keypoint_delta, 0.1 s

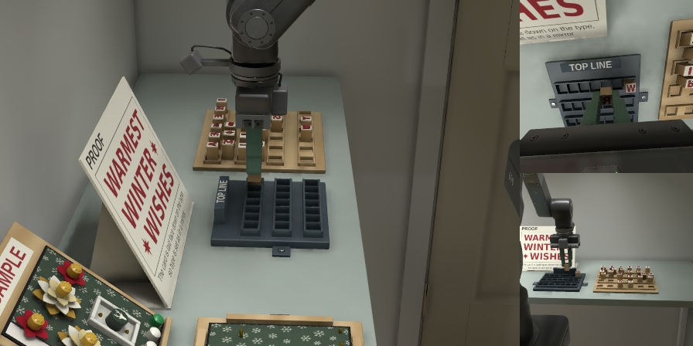R -3 522 1111, 0 100 0, 3 0 100, 17. Base. Camera 597, 0 44 90, 100 -1 0

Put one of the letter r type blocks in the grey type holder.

R500506499500499508500499494 B500500500
